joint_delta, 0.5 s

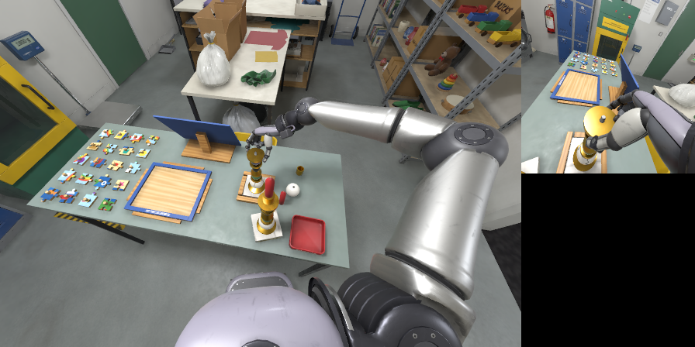R joints 113 44 57 95 -32 -41 -19, 492 -27 231, -37 34 -87, 67 74 0, 36, tips 13 5 105, 13 72 105, 5 37 61, -9 34 54. Torso joints 819. Base. Head -5 57. Camera 122 -8 679, 55 -5 -84, -9 -100 0

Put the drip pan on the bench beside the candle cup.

R544501503501509469526484t500512499i501486499m500500494r500500497 B500500500 E501499
